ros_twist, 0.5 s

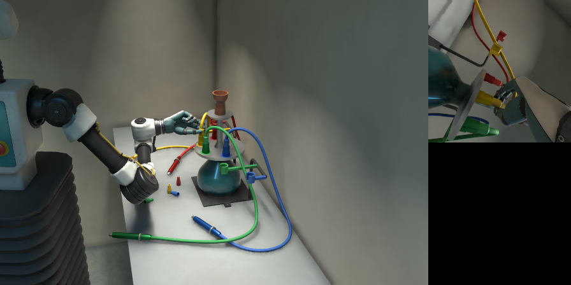R 326 -578 250, -43 -90 -6, 89 -43 17, 9, tips 13 37 123, 25 62 126, 8 60 126, -10 43 56, -22 41 51. Base. Camera -1137 -636 922, 90 0 -44, 1 -100 1

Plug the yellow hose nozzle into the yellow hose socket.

twist: {linear: {x: 0.012, y: 0.030, z: -0.005}, angular: {x: 0.00, y: 0.00, z: 0.00}}
gripper: {position: 0.041}
thumb: {thumb_x: -0.010, thumb_y: -0.102, thumb_z: 0.037}
index: {index_x: 0.006, index_y: 0.065, index_z: 0.016}
middle: {middle_x: 0.000, middle_y: 0.063, middle_z: 0.020}
ring: {ring_x: 0.000, ring_y: -0.001, ring_z: 0.013}
little: {little_x: 0.001, little_y: -0.004, little_z: 0.015}
cmd_vel: {linear: {x: 0.000, y: -0.001}, angular: {z: 0.000}}
